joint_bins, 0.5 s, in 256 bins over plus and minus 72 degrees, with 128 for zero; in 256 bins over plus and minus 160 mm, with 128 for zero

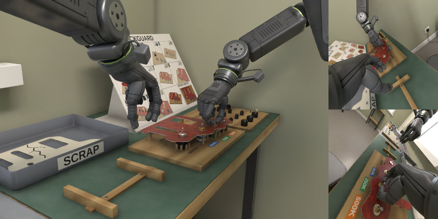R joints 85 38 -119 95 127 -33 -71, 446 -78 30, 0 5 -100, -15 99 5, 3, tips 14 28 90, 15 50 91, 5 37 59, -8 34 53, -18 33 48. L joints 81 73 -104 129 83 -38 -14, 383 178 108, 0 0 -100, -38 92 0, 40, tips 13 -13 104, 20 -66 105, 6 -65 105, -8 -34 56, -18 -33 50. Torso joints 798. Base. Camera -68 461 273, 78 -57 -26, -59 -81 1

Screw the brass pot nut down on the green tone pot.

133 126 122 131 129 135 132 32 127 121 129 128 135 129 128 128 130 128 128 129 128 128 128 128 128 128 128 128 128 128 125 128 128 128 128 128 128 128 128 128 128 128 128 128 128 128 126 128 128 128
